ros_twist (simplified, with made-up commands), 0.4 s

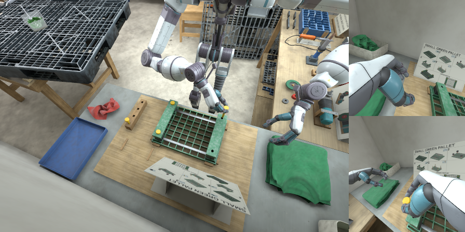R 473 177 997, -19 71 -67, 97 26 0, 10, tips 21 37 153, 23 80 154, 9 55 79. L 544 414 992, 32 -63 -71, -89 -46 1, 60, tips 21 -18 153, 30 -98 155, 6 -99 155. Base. Camera 1027 136 1726, -48 -23 -85, -37 93 -5

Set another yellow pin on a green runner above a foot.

right_twist: {linear: {x: -0.003, y: -0.002, z: -0.007}, angular: {x: 0.00, y: 0.02, z: 0.00}}
right_gripper: {position: 0.000}
right_thumb: {thumb_x: 0.000, thumb_y: 0.000, thumb_z: 0.000}
right_index: {index_x: 0.000, index_y: 0.000, index_z: 0.000}
right_middle: {middle_x: 0.000, middle_y: 0.000, middle_z: 0.000}
left_twist: {linear: {x: 0.000, y: 0.000, z: 0.000}, angular: {x: 0.00, y: 0.00, z: 0.00}}
left_gripper: {position: 0.061}
left_thumb: {thumb_x: 0.000, thumb_y: 0.000, thumb_z: 0.000}
left_index: {index_x: 0.000, index_y: 0.000, index_z: 0.000}
left_middle: {middle_x: 0.000, middle_y: 0.000, middle_z: 0.000}
cmd_vel: {linear: {x: 0.000, y: 0.000}, angular: {z: 0.000}}
